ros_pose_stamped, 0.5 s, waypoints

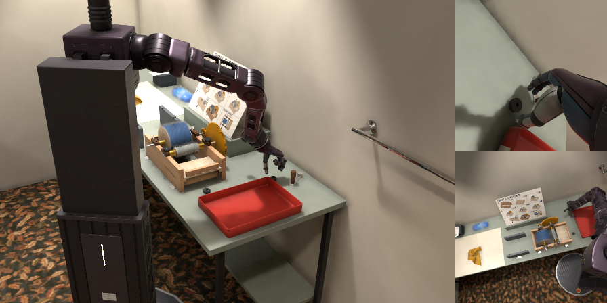R 317 -539 51, -15 -9 -98, 54 -84 -1, 50, tips 13 8 105, 20 71 106, 5 70 106, -8 33 55, -17 33 50. Base. Camera -1276 -477 963, 88 7 -47, 8 -100 1
pose: {position: {x: 0.3170, y: -0.5390, z: 0.0513}, orientation: {x: 0.955, y: 0.283, z: -0.086, w: 0.022}}
gripper: {position: 0.0498}
thumb: {thumb_x: 0.0126, thumb_y: 0.0080, thumb_z: 0.1047}
index: {index_x: 0.0197, index_y: 0.0706, index_z: 0.1057}
middle: {middle_x: 0.0054, middle_y: 0.0702, middle_z: 0.1058}
ring: {ring_x: -0.0081, ring_y: 0.0333, ring_z: 0.0551}
little: {little_x: -0.0175, little_y: 0.0329, little_z: 0.0497}
base: {forward: 0.0000, left: 0.0000, turn_left: 0.000}

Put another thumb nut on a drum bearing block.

pose: {position: {x: 0.3166, y: -0.5403, z: 0.0382}, orientation: {x: 0.955, y: 0.284, z: -0.087, w: 0.024}}
gripper: {position: 0.0409}
thumb: {thumb_x: 0.0126, thumb_y: 0.0120, thumb_z: 0.1047}
index: {index_x: 0.0197, index_y: 0.0671, index_z: 0.1057}
middle: {middle_x: 0.0054, middle_y: 0.0647, middle_z: 0.1058}
ring: {ring_x: -0.0082, ring_y: 0.0336, ring_z: 0.0542}
little: {little_x: -0.0173, little_y: 0.0328, little_z: 0.0497}
base: {forward: -0.0001, left: 0.0001, turn_left: 0.001}
